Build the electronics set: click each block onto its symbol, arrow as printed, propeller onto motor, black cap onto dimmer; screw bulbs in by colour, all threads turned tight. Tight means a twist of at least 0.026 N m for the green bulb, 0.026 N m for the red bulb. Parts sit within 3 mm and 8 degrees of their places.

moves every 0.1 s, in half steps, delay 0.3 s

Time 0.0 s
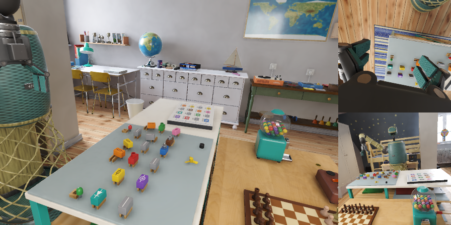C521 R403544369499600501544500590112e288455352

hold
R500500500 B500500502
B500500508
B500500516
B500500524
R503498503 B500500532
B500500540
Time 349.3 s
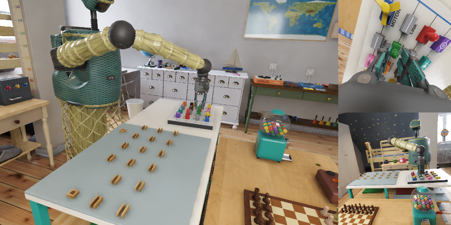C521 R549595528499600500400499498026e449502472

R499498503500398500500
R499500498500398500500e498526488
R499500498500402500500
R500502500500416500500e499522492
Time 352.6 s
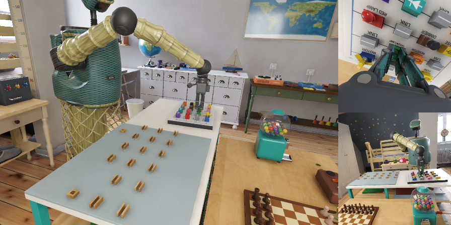C521 R549596527499600501526500596014e450486484

R500504500498606501500e505466549
R500502500498606501500
R500502500498602501500
R500502500498588501500e504476547
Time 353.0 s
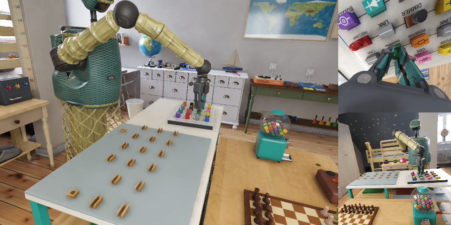C521 R549596527499600501586500551014e451479492

R500502500498570501500
R500502500500540500500
hold
hold
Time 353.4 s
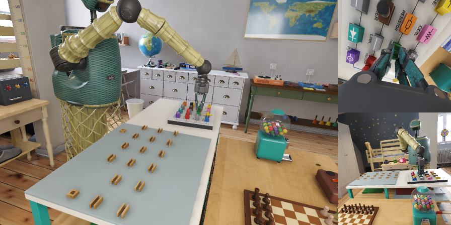C521 R549596527499600500598501482014e452473503

R501502502500504500514
hold
hold
hold
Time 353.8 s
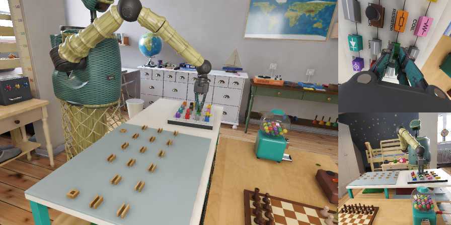C521 R549596527499600501594501466013e452472505

hold
R499498498
hold
hold
hold
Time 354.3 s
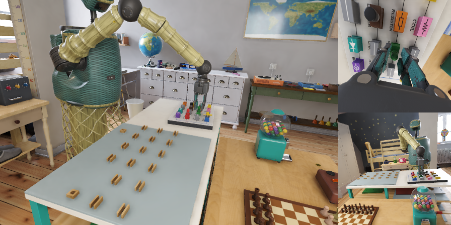C521 R549597528499600501594501465028e452472505

R498484501
R498464501
R498434501499494498500e478468497
R494412502500490500500e468458491
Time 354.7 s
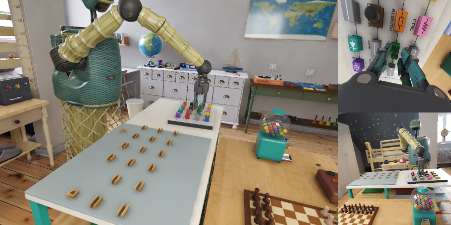C521 R549596527499600501594502465028e452471505

R482400502500484500500e457448489
R466402505500476500532e449444485
R443416505500474500500e438440478
R425438507500474500500e433440473
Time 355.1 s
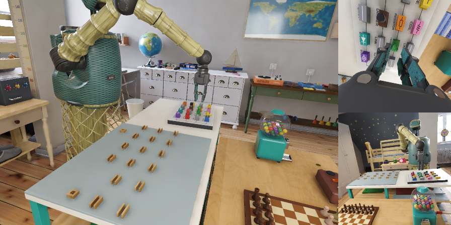C521 R547578528499600500596501472028e445462504

R418466507500474500500e438450471
R424488505500474500500e450466474
R445500505501478502500e466482477
R465502503501484502500e481494481
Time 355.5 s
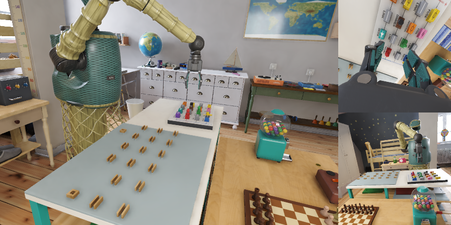C521 R533564529501600500600499491060e431449499

R485502500501490502500
hold
hold
hold
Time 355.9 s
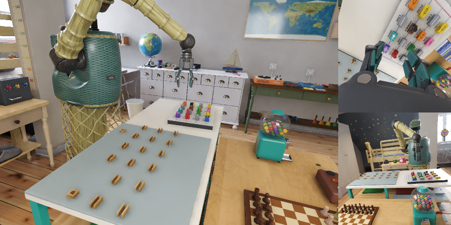C521 R524564530500600500600500504060e425446495

hold
hold
hold
R501500502
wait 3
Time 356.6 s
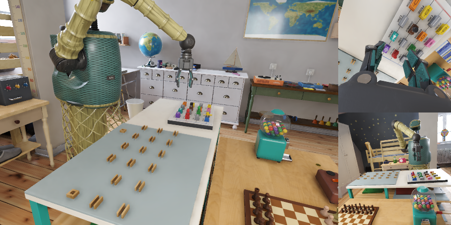C521 R524564529500600500600500504060e426446495

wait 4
R497500499
hold
R500500500
hold
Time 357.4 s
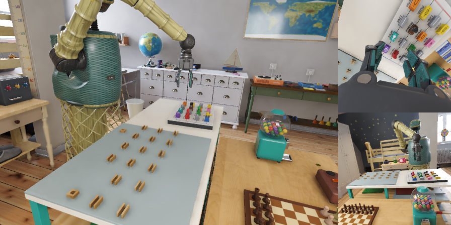C521 R524564530500600500600500504060e426446495

done
